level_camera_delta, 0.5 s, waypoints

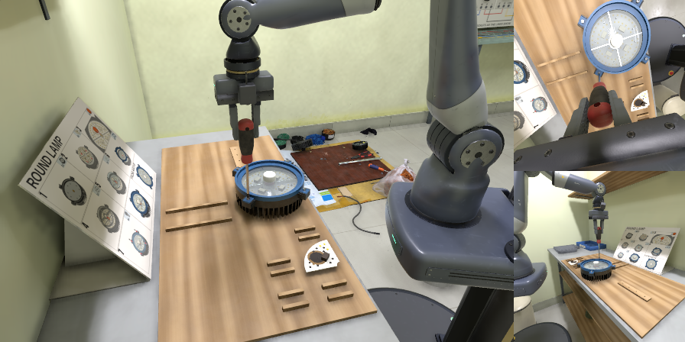R -31 300 642, 0 100 0, 98 0 22, 31. Camera 545, -1 52 85, 100 2 0

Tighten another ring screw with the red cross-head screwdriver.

R498501500500548500490
